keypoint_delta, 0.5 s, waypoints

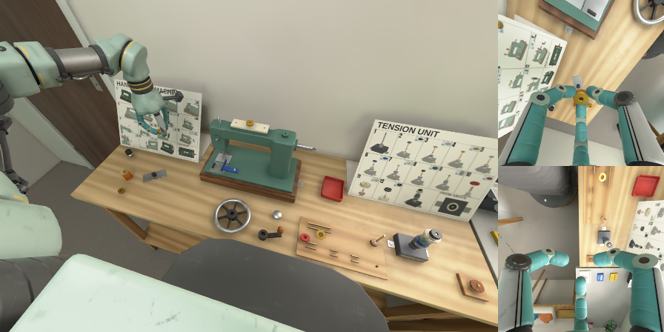R 411 297 97, 0 100 0, 72 0 69, 40, tips 0 -28 133, 24 14 133, -24 14 133. L -297 440 517, 0 100 1, 64 1 -76, 20, tips 0 18 146, 15 -8 146, -17 -10 146. Base. Head 16 51. Camera 694, 0 77 63, 100 0 0

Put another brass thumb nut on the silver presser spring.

R501500500496500497502500503t500500500i500500500m500500499 L650430542489499508515500491t500492497i490505495m510506495 B500500500
